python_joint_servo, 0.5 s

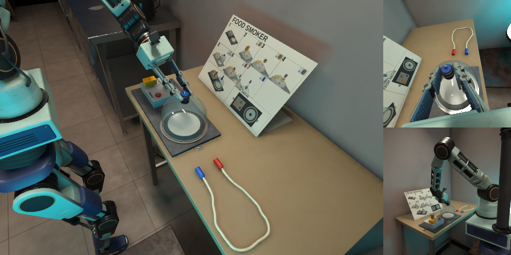R joints -56 44 -51 125 132 -32 132, 467 -136 159, 22 -79 -57, -97 -26 0, 31. Torso joints 438. Base. Camera 204 -604 586, 37 56 -74, 86 -51 4
arm.servo_j([-0.974, 0.761, -0.887, 2.189, 2.311, -0.552, 2.306])
arm.gripper.move(0.031)
torso.move(0.438)
base.move(0.000, 0.000, 0.000)

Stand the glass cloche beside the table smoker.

arm.servo_j([-0.973, 0.766, -0.887, 2.190, 2.311, -0.548, 2.311])
arm.gripper.move(0.041)
